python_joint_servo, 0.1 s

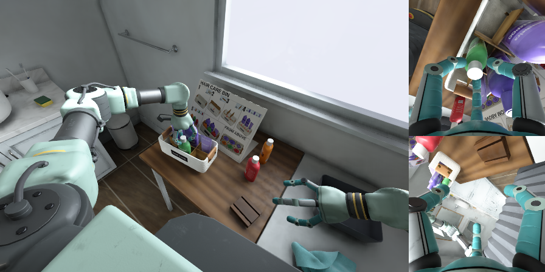R joints 61 51 -80 114 -89 53 23, 407 -67 215, -6 78 -62, -99 -12 -5, 105, tips 0 -60 147, 52 30 147, -52 30 146. L joints 75 56 -89 85 111 -94 -64, 512 396 152, -2 1 -100, 53 85 -1, 41, tips 0 29 146, 25 -15 146, -25 -14 146. Torso joints 488. Base. Head 30 46. Camera 96 41 725, 60 35 -72, 50 -86 0
right.servo_j([1.064, 0.893, -1.392, 1.989, -1.556, 0.920, 0.401])
right.gripper.move(0.105)
right.move_thumb(0.000, -0.060, 0.147)
right.move_index(0.052, 0.030, 0.147)
right.move_middle(-0.052, 0.030, 0.146)
left.servo_j([1.303, 0.978, -1.549, 1.484, 1.932, -1.643, -1.112])
left.gripper.move(0.041)
left.move_thumb(0.000, 0.029, 0.146)
left.move_index(0.025, -0.015, 0.146)
left.move_middle(-0.025, -0.014, 0.146)
torso.move(0.488)
base.move(0.000, 0.000, 0.000)
head.move(0.526, 0.799)

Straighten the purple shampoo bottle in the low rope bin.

right.servo_j([1.064, 0.893, -1.392, 1.990, -1.557, 0.920, 0.402])
right.move_thumb(0.000, -0.061, 0.147)
right.move_index(0.052, 0.031, 0.146)
right.move_middle(-0.052, 0.031, 0.146)
left.servo_j([1.381, 1.004, -1.546, 1.525, 2.012, -1.728, -1.059])
left.gripper.move(0.042)
left.move_index(0.025, -0.014, 0.146)
left.move_middle(-0.025, -0.015, 0.147)
